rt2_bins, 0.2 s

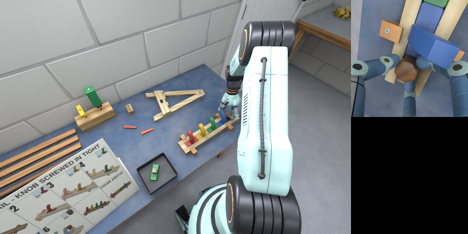R 321 -349 45, -30 5 -95, 94 -15 -30, 29, tips 0 -24 146, 17 10 144, -20 12 146. Base. Camera 34 173 760, 49 -30 -82, -51 -86 0

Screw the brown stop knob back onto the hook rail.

0 129 128 128 129 131 58 231 128 130 128 126 128 128 129 128 128 128 128 128
